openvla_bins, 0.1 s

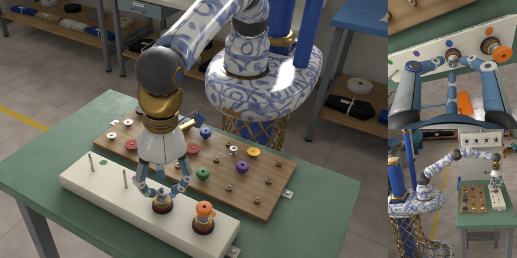R -61 109 706, -3 79 62, 21 61 -76, 34, tips 0 -26 147, 22 12 147, -22 12 147. Base. Camera 1498, 2 -79 -62

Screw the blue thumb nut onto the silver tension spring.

132 116 133 129 110 113 70 128 128 128 128 128 128 128 128 128 128 128 128
